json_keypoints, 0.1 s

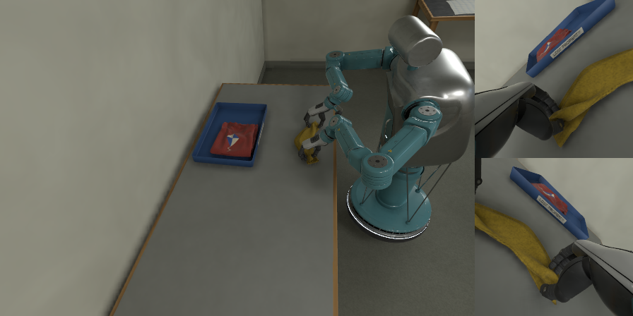R 490 11 18, 0 0 -100, 99 -11 0, 33, tips 15 23 124, 21 71 125, 4 70 126. L 500 234 17, 0 0 -100, -99 -17 0, 14, tips 16 -36 122, 21 -65 124, 4 -65 124. Base. Camera 509 1142 962, 25 -65 -72, -97 -23 -12
{"right": {"points": [489.8, 11.0, 138.0, 463.8, 14.4, 17.9, 516.4, 8.5, 18.0], "thumb": [15.2, 22.9, 124.0], "index": [21.1, 71.3, 125.0], "middle": [4.3, 70.3, 125.6]}, "left": {"points": [500.2, 233.8, 137.0, 483.0, 231.0, 17.0, 516.8, 236.8, 16.9], "thumb": [16.4, -36.0, 121.8], "index": [21.0, -65.4, 124.1], "middle": [4.3, -65.2, 124.3]}, "base": [0.0, 0.0, 0.000]}

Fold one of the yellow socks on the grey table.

{"right": {"points": [488.5, 11.0, 137.0, 462.7, 14.3, 17.0, 514.6, 8.5, 17.0], "thumb": [15.1, 22.4, 124.1], "index": [21.1, 70.6, 125.0], "middle": [4.3, 70.3, 125.7]}, "left": {"points": [498.8, 233.8, 137.0, 484.2, 231.4, 17.0, 512.7, 236.3, 17.0], "thumb": [16.4, -38.0, 121.8], "index": [21.0, -63.4, 124.1], "middle": [4.3, -62.5, 124.0]}, "base": [-0.1, 0.0, 0.000]}
